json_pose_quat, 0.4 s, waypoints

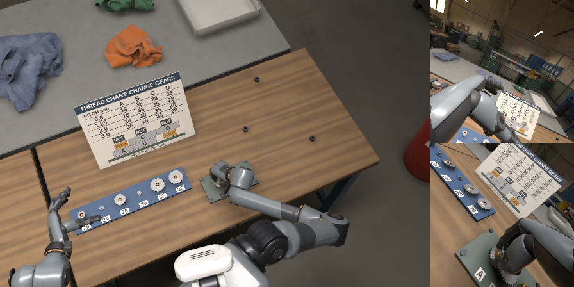R 403 -380 911, 0 0 -100, 100 -6 0, 14, tips 16 27 124, 25 59 124, 6 56 124, -14 43 56. L 486 84 1364, 15 -88 -45, -99 -15 -4, 96, tips 17 13 122, 29 -106 123, 6 -107 125, -18 -107 121. Base. Camera -73 108 2581, 32 -32 -89, -69 -72 0
{"right": {"position": [0.403, -0.380, 0.911], "rotation": [0.003, -0.729, -0.685, 0.001], "gripper": 0.014, "thumb": [0.016, 0.027, 0.124], "index": [0.025, 0.059, 0.124], "middle": [0.006, 0.056, 0.124], "ring": [-0.014, 0.043, 0.056]}, "left": {"position": [0.486, 0.084, 1.364], "rotation": [0.326, 0.638, -0.565, 0.408], "gripper": 0.096, "thumb": [0.017, 0.013, 0.122], "index": [0.029, -0.106, 0.123], "middle": [0.006, -0.107, 0.125], "ring": [-0.018, -0.107, 0.121]}, "base": [0.000, 0.000, 0.000]}

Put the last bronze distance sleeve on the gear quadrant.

{"right": {"position": [0.403, -0.380, 0.909], "rotation": [0.004, -0.729, -0.684, 0.001], "gripper": 0.053, "thumb": [0.017, 0.007, 0.123], "index": [0.027, 0.082, 0.124], "middle": [0.006, 0.085, 0.123], "ring": [-0.014, 0.042, 0.061]}}
